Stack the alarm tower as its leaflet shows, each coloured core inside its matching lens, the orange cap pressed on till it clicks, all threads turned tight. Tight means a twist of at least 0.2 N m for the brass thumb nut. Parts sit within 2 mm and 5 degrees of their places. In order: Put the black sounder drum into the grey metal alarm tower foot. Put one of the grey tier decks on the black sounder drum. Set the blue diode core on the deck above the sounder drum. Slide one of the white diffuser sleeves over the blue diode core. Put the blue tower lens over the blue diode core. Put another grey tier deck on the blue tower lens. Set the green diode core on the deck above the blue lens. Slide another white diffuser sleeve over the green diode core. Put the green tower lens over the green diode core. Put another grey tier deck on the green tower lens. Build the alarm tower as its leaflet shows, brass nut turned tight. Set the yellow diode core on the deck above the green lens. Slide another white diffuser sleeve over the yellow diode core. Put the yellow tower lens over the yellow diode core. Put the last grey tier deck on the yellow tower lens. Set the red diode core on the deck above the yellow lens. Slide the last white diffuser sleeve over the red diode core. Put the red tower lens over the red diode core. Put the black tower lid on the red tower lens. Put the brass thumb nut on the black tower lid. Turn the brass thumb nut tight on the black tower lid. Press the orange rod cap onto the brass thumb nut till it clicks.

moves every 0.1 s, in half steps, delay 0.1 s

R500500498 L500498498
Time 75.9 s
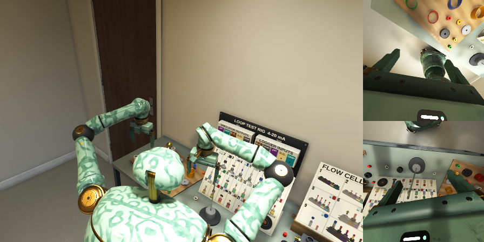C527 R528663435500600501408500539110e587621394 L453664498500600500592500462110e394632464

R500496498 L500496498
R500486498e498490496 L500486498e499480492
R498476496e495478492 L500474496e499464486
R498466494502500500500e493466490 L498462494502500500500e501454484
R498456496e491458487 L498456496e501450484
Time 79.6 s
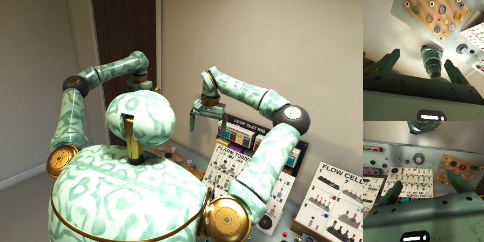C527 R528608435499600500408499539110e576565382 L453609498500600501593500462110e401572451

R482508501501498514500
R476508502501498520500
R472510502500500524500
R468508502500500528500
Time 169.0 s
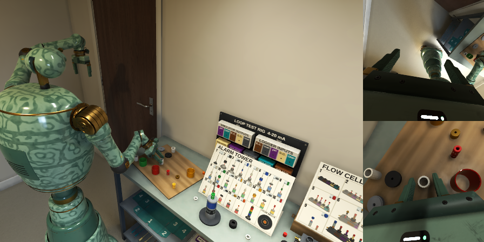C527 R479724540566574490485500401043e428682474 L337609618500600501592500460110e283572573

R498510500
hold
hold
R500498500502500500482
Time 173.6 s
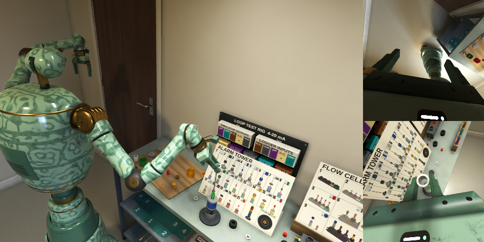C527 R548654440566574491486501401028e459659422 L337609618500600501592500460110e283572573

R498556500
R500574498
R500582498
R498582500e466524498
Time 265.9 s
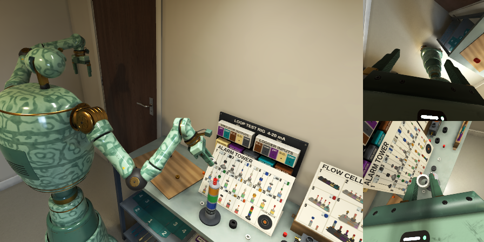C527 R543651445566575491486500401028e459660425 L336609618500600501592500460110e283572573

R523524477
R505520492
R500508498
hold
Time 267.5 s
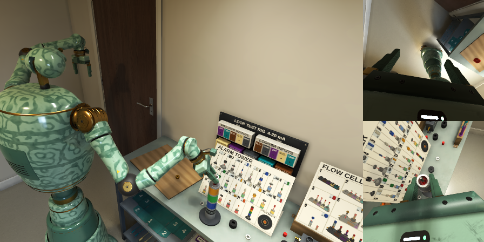C527 R547671440566574491486500401028e452664420 L337609618500600501592500460110e283572573

hold
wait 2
R500502500
R500504502
hold
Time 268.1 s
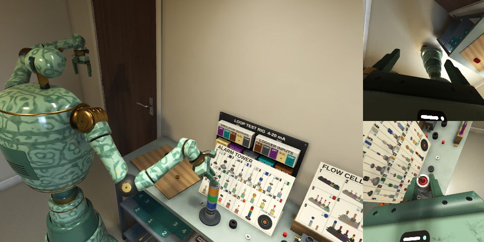C527 R547673440566574491486500401028e451664420 L337609618500600501592500460110e283572573

R500500500500500500515
hold
hold
hold
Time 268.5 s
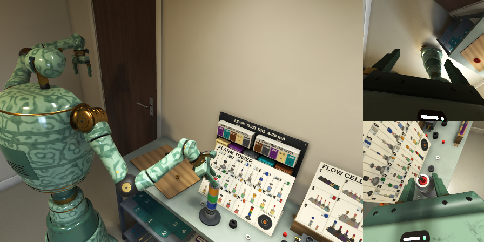C527 R547673441566574491486500401043e451665420 L336609618500600501592500460110e283572573

R496498500
R484492501
R466488504500500500521e484514505
R437480512e470524508
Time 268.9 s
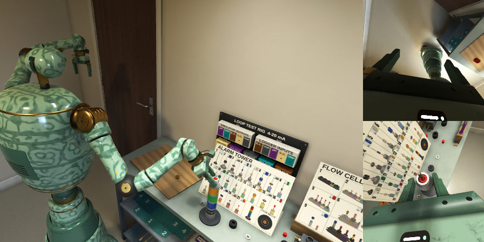C527 R545672441566574491486500401045e450665420 L337609618500600501592500460110e283572573

R415478523500502500500e461530511
R413498544500506500500e459534521
R420522565500508502500e462538534
R427538577500510502500e463538542
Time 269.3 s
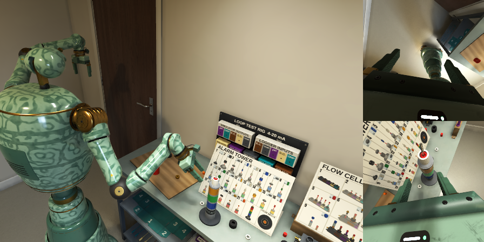C527 R529671448566574489483500401064e442671422 L336609618500600501592500460110e283572573

R429542581500510502500e461536549
R431544581500510500500e461534553
R431544581500510500500
R431544581500508502500
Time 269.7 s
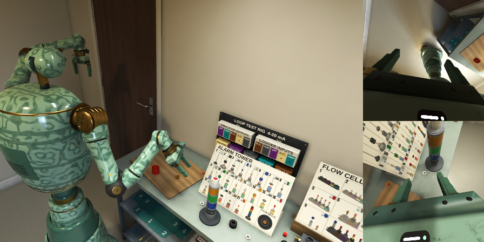C527 R514679464565574484476500403064e434679432 L336609618500600501592500460110e283572573

R431544581500504502500
R433544580
R431544581
R431544581500496500500
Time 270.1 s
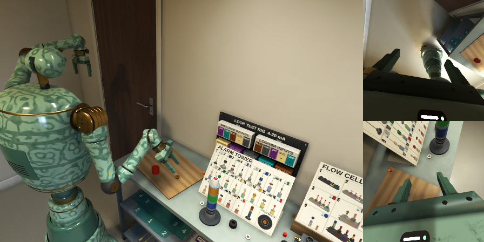C527 R500688481564574482473500404064e425684441 L336609618500600501592500460110e283572573

R431544581500492500500
R433544578500490500500
R433544578502488502500
R431544581502488502500
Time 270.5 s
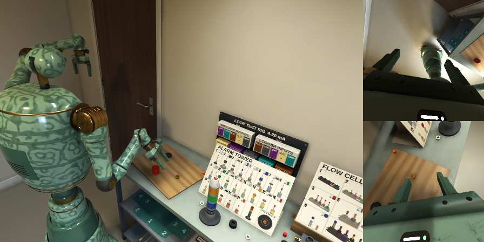C527 R485698498566574485478500402064e418686447 L336609618500600501592500460110e283572573

R433544580500486502500
R437546578500486500500
R446550568500488500500
R469548542502492502500
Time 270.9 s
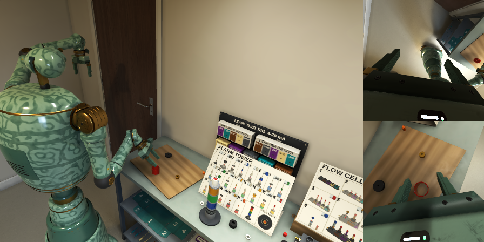C527 R472708515567574491487499401064e414687452 L336609618500600501592500460110e283572573

R491540519502496502500
R502524502
hold
R500500498
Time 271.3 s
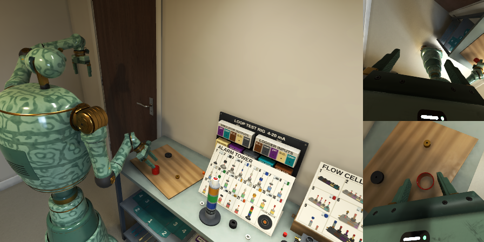C527 R470715519567574493490500401064e414687453 L337609618500600501592500460110e283572573

hold
R500500500
R504508500
R508520497
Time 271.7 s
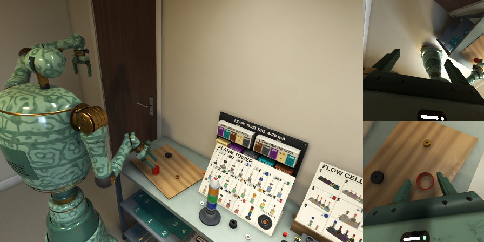C527 R470715519566575493490500401064e414687453 L336609618500600501592500460110e283572573

R508536497
R508548497
R506542498
R500528498e516498493
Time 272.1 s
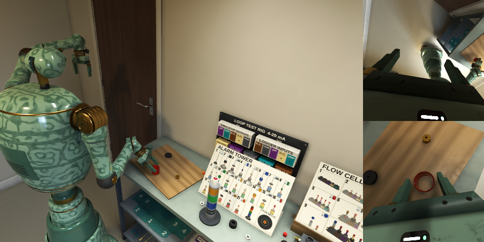C527 R472723519566574493490500401064e417686452 L336609618500600501592500460110e283572573

R498516500e512498495
R500508500
R500504500
hold
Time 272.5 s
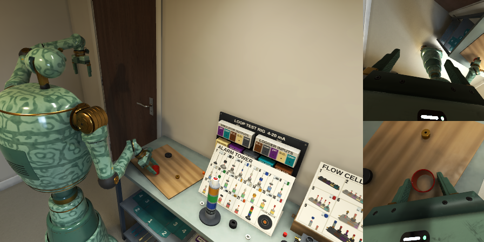C527 R471726519566574493490500401064e419686451 L336609618500600501592500460110e283572573

hold
R500498500500500500483
hold
hold
hold
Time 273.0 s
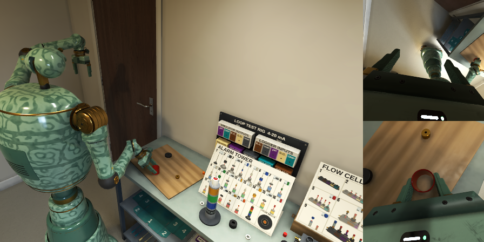C527 R472726519566575493490500401049e419686451 L336609618500600501592500460110e283572573

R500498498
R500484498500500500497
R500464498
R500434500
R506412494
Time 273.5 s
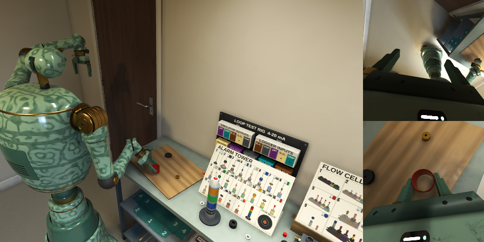C527 R471723519566575493490500400049e418686451 L337609618500600501592500460110e283572573

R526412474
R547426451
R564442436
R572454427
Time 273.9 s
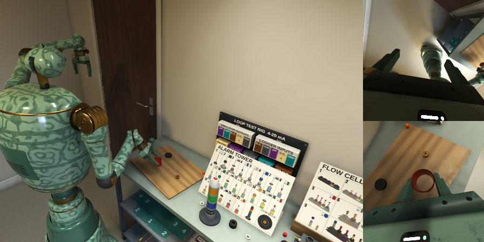C527 R476706513566575494490500400049e417686451 L336609619500600501592500460110e283572573

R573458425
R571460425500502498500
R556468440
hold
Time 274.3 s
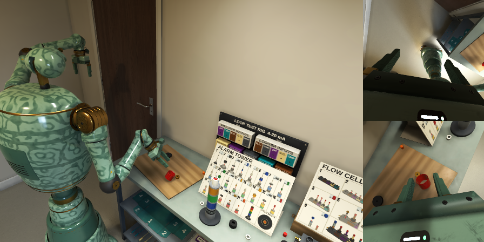C527 R491696498566575493490500401046e424684442 L336609618500600501592500460110e283572573

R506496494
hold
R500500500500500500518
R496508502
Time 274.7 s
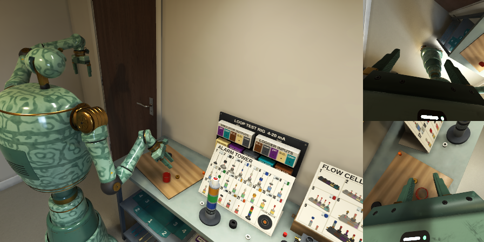C527 R495695495567574493489500401046e426683440 L336609618500600501592500460110e283572573

R492518506
R485538515500504500500
R477556523
R472566528500504500500
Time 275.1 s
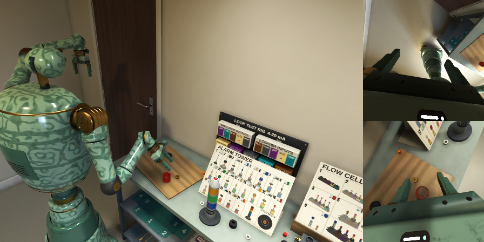C527 R493699496566574492488500401064e425683440 L336609618500600501592500460110e283572573

R472568528500504500500
R477554523500504500500
R485534515
R492518506500502500500
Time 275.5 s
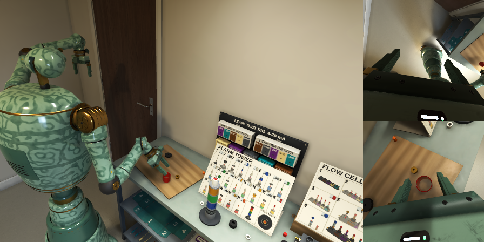C527 R488712502566574490485500401064e423684441 L336609618500600501592500460110e283572573

hold
hold
hold
hold
R504508498
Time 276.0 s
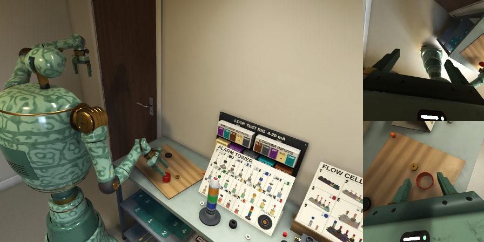C527 R487714503566574489484500401064e423684442 L336609618500600501592500460110e283572573

R508520497
R510538497
R510548497
R504542500
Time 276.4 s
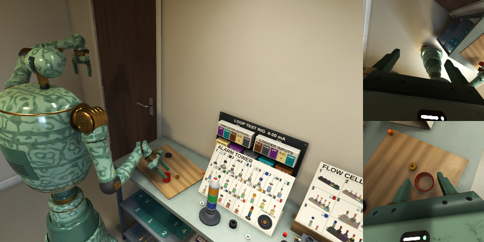C527 R489720502566574489484500401064e424684441 L336609618500600501592500460110e283572573

R500528500
R500516500
R500510500
hold
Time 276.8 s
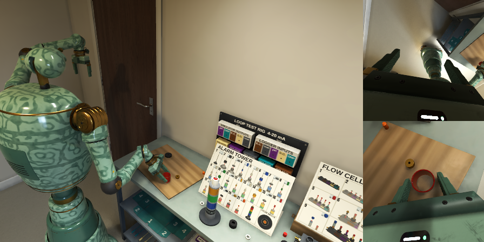C527 R489726502566574489484500401064e426684441 L336609618500600501592500460110e283572573

hold
R498498498500500500482
hold
R500500500
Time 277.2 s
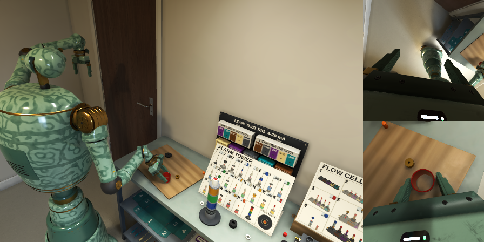C527 R489726502566574489484500401049e426684441 L336609618500600501592500460110e283572573

hold
R500496500
R500484500
R500464498
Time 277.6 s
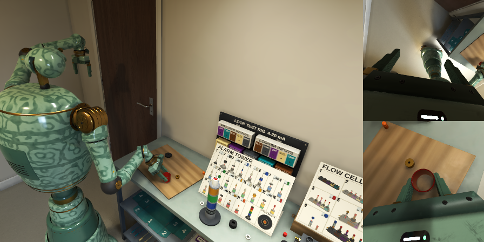C527 R489726502566574489484500401049e426684441 L337609618500600501592500460110e283572573

R502434498
R506408494500498500500
R521402481500494500500
R538408462500492500500
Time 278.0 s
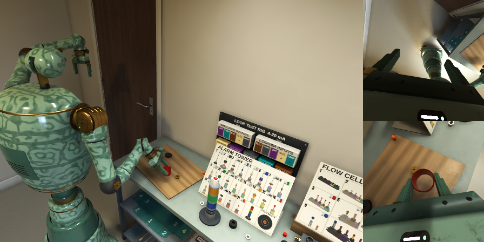C527 R490711502566574490486500401049e424684442 L336609618500600501592500460110e283572573

R553418445500490500500
R558426438500488500500
R560430436500486500500
R560430436500488500500
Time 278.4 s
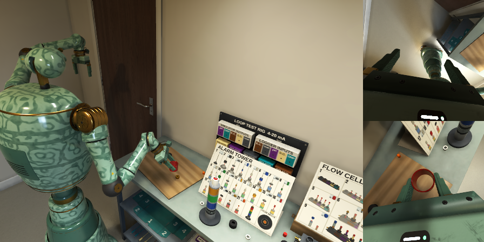C527 R501694490566575496494500400049e429681435 L337609618500600501592500460110e283572573

R560430436500492498500
R560430436500496498500
R560430436
R562430434
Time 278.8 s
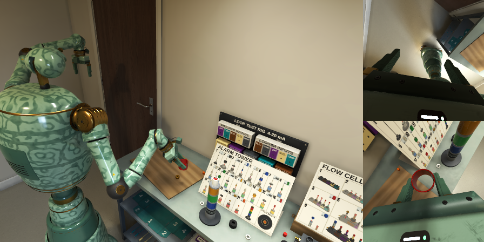C527 R513679477567574500500500400049e437676427 L336609618500600501592500460110e283572573

R562430434500504500500
R560428434500508500500
R560428434500512500500
R560428434498514500500e553468507
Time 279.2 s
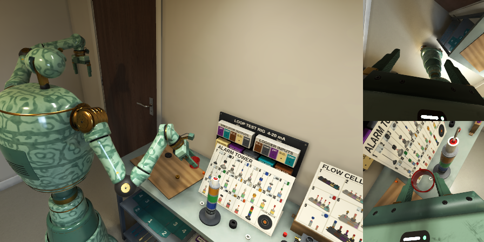C527 R526664463567575498497501400049e447670425 L337609618500600501592500460110e283572573

R560432434498514498500e551464507
R562438432500512498500e548460499
R566460428500510498500e535464490
R564486432e521472487
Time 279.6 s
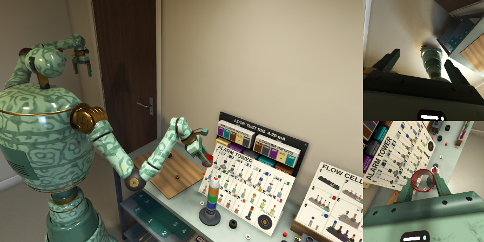C527 R539651449566575492488501401049e458662425 L336609618500600501592500460110e283572573

R543510451
R520524475
R507520492
hold
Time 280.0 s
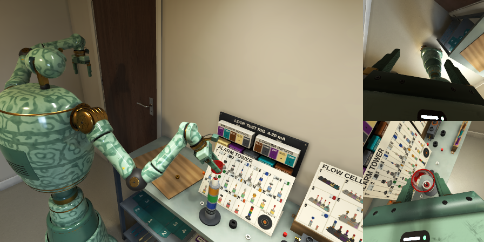C527 R547653440566574491486500401049e460659423 L337609618500600501592500460110e283572573

hold
hold
R498518498
R496538498
R496562500
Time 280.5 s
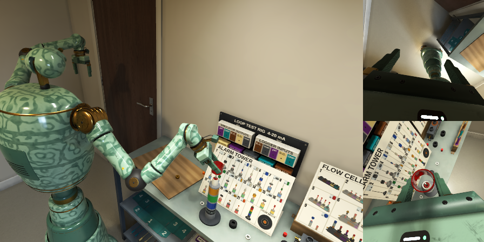C527 R547655440567574491486500401049e459659423 L337609618500600501592500460110e283572573

R498574500
R500568498
R500548498500500500500
R498524500
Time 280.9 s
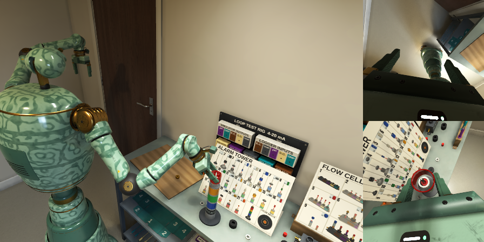C527 R547669440566574491486500401049e452664421 L337609618500600501592500460110e283572573

R498508500
hold
hold
R500502500
R500506500
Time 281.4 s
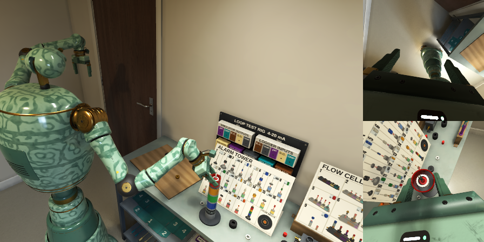C527 R547672440566574491486500401049e451665420 L337609618500600501592500460110e283572573

R500506500
R500502500500500500515
hold
hold
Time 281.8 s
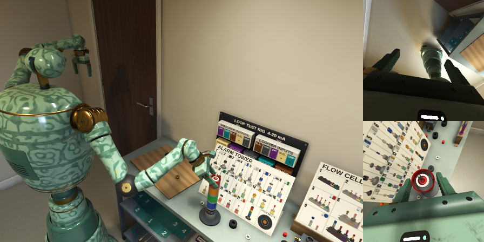C527 R547673440566574491486500401064e451665420 L336609618500600501592500460110e283572573

R500498500
R498496500
R486492501
R468488504
R441480512e472522506
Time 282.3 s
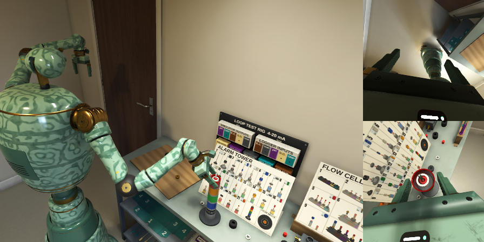C527 R546672441566574491486500401064e450665420 L337609618500600501592500460110e283572573

R421476523e465530512
R425486551e473528524
R441504578e484526535
R454518593
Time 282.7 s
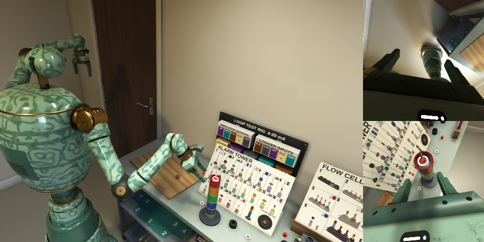C527 R532669446567574491486500401064e444670423 L336609618500600501592500460110e283572573

R458522601
R460522601
R460520601
R460522601
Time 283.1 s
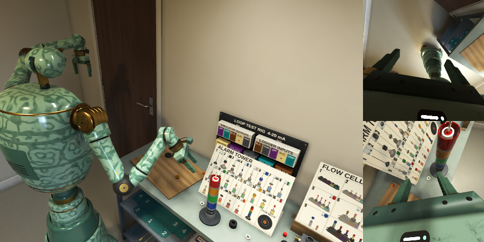C527 R523673466567574490486500401064e443675432 L337609618500600501592500460110e283572573

R460522601
R462522601500498502500
R462522599
R460522599
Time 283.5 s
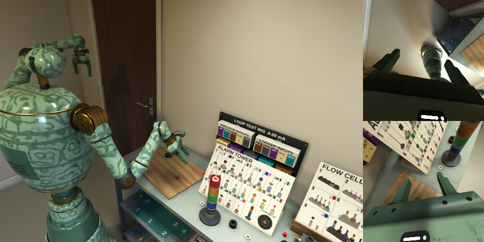C527 R515677488566574490486499401064e442679446 L337609618500600501592500460110e283572573

R460522599502498500500
R460522599
R460522599
R460522601
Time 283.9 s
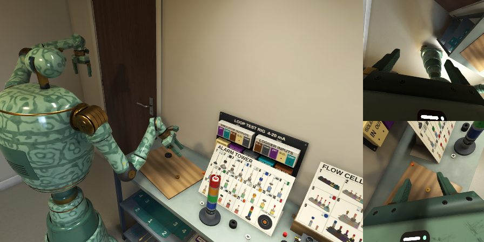C527 R507682508566574491487500401064e440680460 L336609618500600501592500460110e283572573

R462524599500498500500
R462530597
R462538593
R464544590502498500500
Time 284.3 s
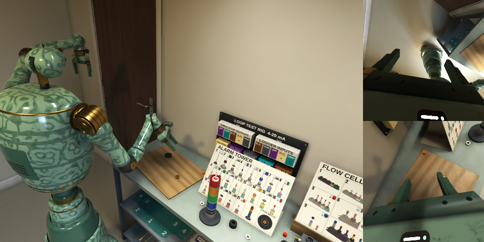C527 R499688529566574491487499401064e437679474 L336609618500600501592500460110e283572573

R464550589
R465558586
R467562582
R473566574500496500500
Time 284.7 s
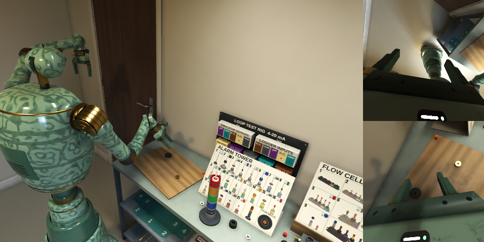C527 R491698548567574491487500401064e435676486 L336609618500600501592500460110e283572573

R478568562
R490558537502498502500
R499544516
R504524502
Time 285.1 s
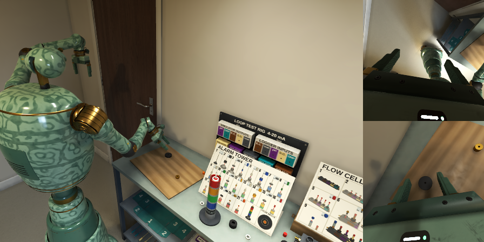C527 R487711562567574492488499401064e435671495 L336609619500600501592500460110e283572573

R502508498
hold
hold
R504510498
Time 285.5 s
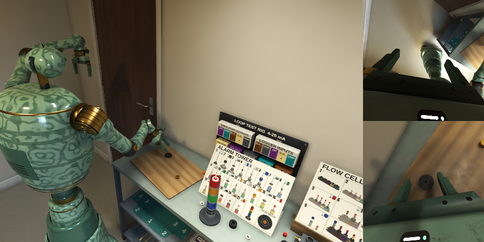C527 R487714562567574492489500401064e435671495 L336609618500600501592500460110e283572573

R508524497
R510542497
R508552497
R504546498
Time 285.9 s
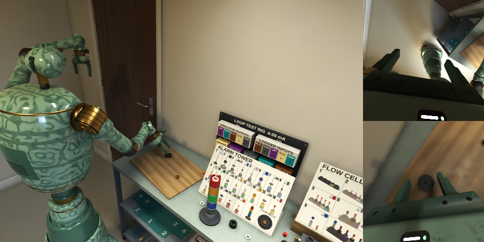C527 R489719562566574492489500401064e436670495 L336609618500600501592500460110e283572573

R502532498
R500518500
R500510500
hold
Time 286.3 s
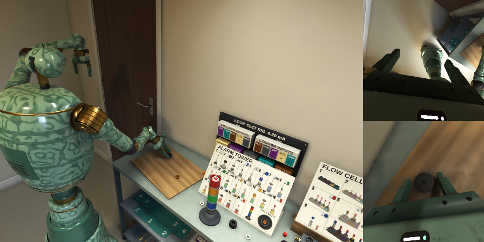C527 R490727562566574492489500401064e436669497 L336609618500600501592500460110e283572573

hold
R498500498500500500479
R500500498
hold
